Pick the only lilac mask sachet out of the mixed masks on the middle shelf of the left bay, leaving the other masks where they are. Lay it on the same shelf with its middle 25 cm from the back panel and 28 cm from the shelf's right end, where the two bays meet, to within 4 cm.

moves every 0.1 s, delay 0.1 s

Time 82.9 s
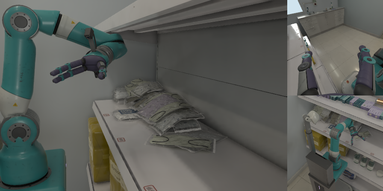C512 R466520397473529408405506529106t500437622i510562623m490562623e422487425

hold
R500502500
R500507500e500507500
R500514500e500516500
R500521500e500521500
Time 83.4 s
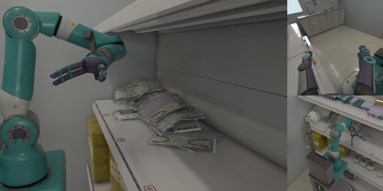C512 R466522397473529408405506529106t500437622i510562623m490562623e422488425

R500525500e501521500
R500525500e501520500
R501522500e501520500
R500520499e500520500
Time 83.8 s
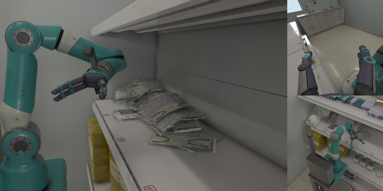C512 R466532397473529408405506529106t500437622i510562623m490562623e422497425

R500520499e499520500
R500519500e500520500
R500520500e500520500
R500519500e500520500
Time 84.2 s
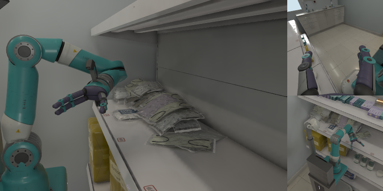C512 R466541397473529408405506529106t500437622i510562623m490562623e422506425

R500519500e500520500
R500520500e500520500
R500518500e499520500
R500513500e498519499
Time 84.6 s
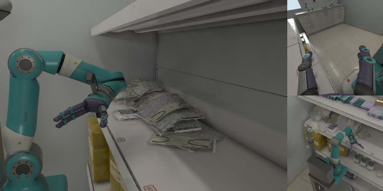C512 R466550397473529408405506529106t500437622i510562623m490562623e422515425

hold
hold
hold
hold
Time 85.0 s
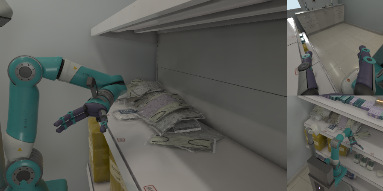C512 R466552397473529408405506529106t500437622i510562623m490562623e421520425

hold
R501501506500493505500t500507500i500493500m500493500
R502502512501485510500t500512500i500488500m500488500
R502502519501476515500t500511500
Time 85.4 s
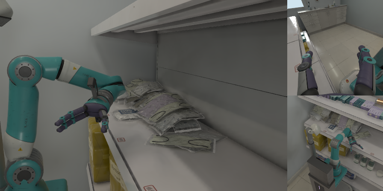C512 R466552398479528406403501522105t500440623i510559624m490559624e421519425

R503502523501469519500t500510499i500490499m500490499
R504503526500465521500t500507499i500490499m500490499
R505503527500464520500t500506500i500496500m500496500
R505503528499464519500t500505500i500495500m500495500
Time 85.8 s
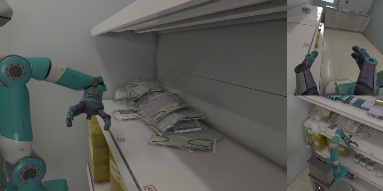C512 R469553409516528405407473476079t500452622i510545623m490545623e413519421

R505503528498464519500t500498501
R506504530497464519500t500507501i500489500m500489500
R507504531496465519500t500502500i500498500m500498500
R509504534494465519500i500499500m500499500
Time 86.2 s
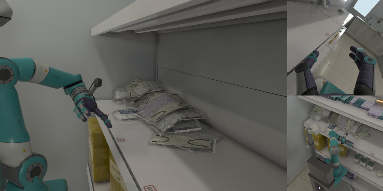C512 R472555422555535424444448436069t500456623i510539623m490539623e408520412

R510504536493465519500t500501499i500503500m500503500
R511505539491465518500
R512505542489465517500
R513506545488464516500
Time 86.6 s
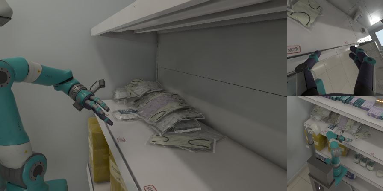C512 R477557439576545454498431428069t500458622i510541623m490541623e407522406

R514507546487464516500
R515507548487464513500
R517508550487463511500
R518509551487461508500
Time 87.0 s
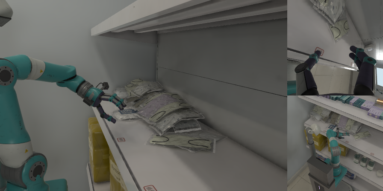C512 R483560461581557487546423456069t500458622i510541623m490541623e408521408

R518509552488460505500
R519510553490460501500
R521511552491461498500
R520511546493466495500
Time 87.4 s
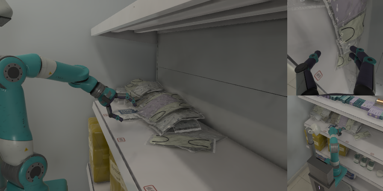C512 R490565484575562523563422504069t500458622i510541623m490541623e411520416

R517510538496472494500
R513507528498479494500
R510505519499486494500
R506503510500493497500
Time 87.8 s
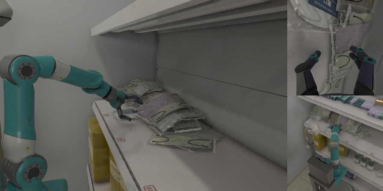C512 R496569500567559546549419532069t500458622i510541623m490541623e417519425

R503501503500497499500
hold
hold
hold
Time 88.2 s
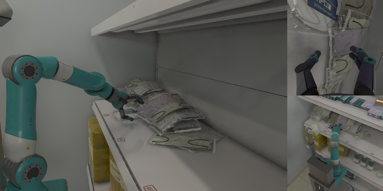C512 R497569502566557548546418534069t500458622i510541623m490541623e418519426

hold
R508506505t500505500i500495500m500495500
R517511511
R521510515i500495500m500495500
R521505515i500495500m500495500
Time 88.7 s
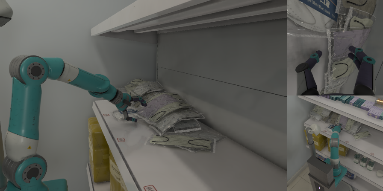C512 R502572505566558548546418534061t500462622i510537623m490537623e421520430

R521502515i500495500m500495500
R519500514t500497500i500495500m500495500
R510495508i500495500m500495500
R500490502i500495500m500495500
